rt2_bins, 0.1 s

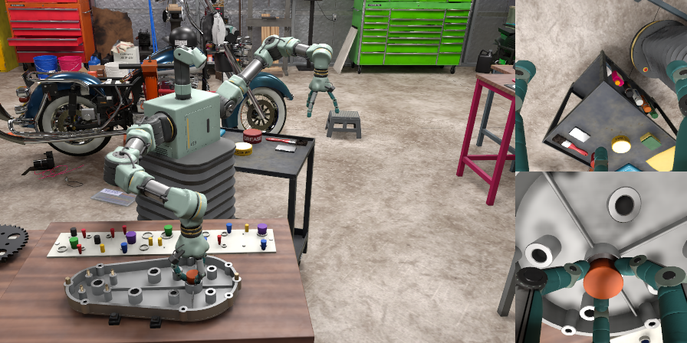R 524 -526 1056, 0 0 -100, -93 37 0, 32, tips 0 -22 145, 22 12 145, -21 12 145. L 413 435 1300, 0 0 -100, 0 -100 0, 142, tips 0 82 147, 71 -41 147, -71 -41 147. Base. Camera 1283 -1331 1909, -50 75 -42, 83 56 1

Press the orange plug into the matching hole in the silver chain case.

0 128 128 129 128 128 128 225 128 128 128 128 128 128 128 128 128 128 128 128 128 128 128 0 128 128 128 128 128 128 128 128 128 128 128 128
